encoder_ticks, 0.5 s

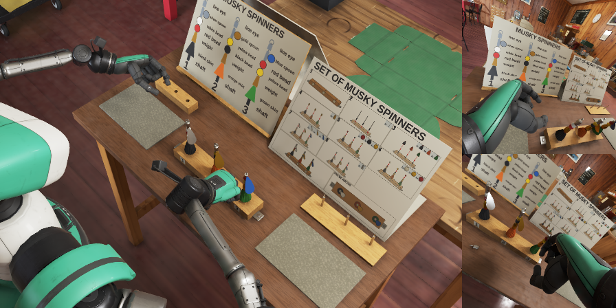R joints 77 55 -85 133 -144 77 -99, 430 -96 132, 9 7 -99, 99 6 10, 11, tips 18 29 106, 18 65 107, 7 44 74, -10 40 66, -22 39 59. L joints 35 74 -41 99 123 -28 17, 542 255 179, 11 -86 -50, -99 -13 -1, 17, tips 15 -24 124, 15 -70 125, 6 -43 74, -10 -40 66, -21 -39 60. Torso joints 313. Base. Camera -10 -590 1181, 42 43 -80, 72 -69 1
2920,2678,1078,3566,408,2920,917,11,18,29,106,18,65,107,7,44,74,-10,40,66,-22,39,59,2446,2891,1587,3175,3451,1731,2239,17,15,-24,124,15,-70,125,6,-43,74,-10,-40,66,-21,-39,60,313,0,0,2048

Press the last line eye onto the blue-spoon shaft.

3018,2345,986,3411,420,3185,877,11,18,29,106,18,65,107,6,44,74,-10,40,66,-21,40,59,2444,2891,1588,3175,3454,1730,2237,17,15,-25,124,15,-70,125,6,-44,74,-10,-41,65,-21,-39,60,313,0,0,2048
